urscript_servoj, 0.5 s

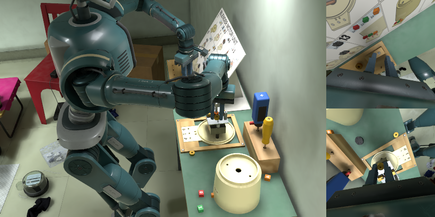R joints 104 36 -113 109 -85 73 -2, 423 -134 941, 1 0 -100, -95 30 -1, 19. L joints 68 64 -88 118 72 -79 10, 373 268 852, 0 1 -100, -72 -69 0, 25. Torso joints 407. Base. Camera 217 -1039 1734, 2 78 -63, 99 -8 -7
servoj([1.8103, 0.6314, -1.9682, 1.9103, -1.4752, 1.2702, -0.0396]) # right
rq_move(212) # right
servoj([1.1850, 1.1147, -1.5426, 2.0633, 1.2626, -1.3781, 0.1712]) # left
rq_move(198) # left
set_torso([0.407])
set_base([0.000, 0.000, 0.0000])

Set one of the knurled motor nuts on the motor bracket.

servoj([1.7819, 0.5469, -1.9528, 1.8403, -1.4710, 1.2657, -0.0125]) # right
rq_move(255) # right
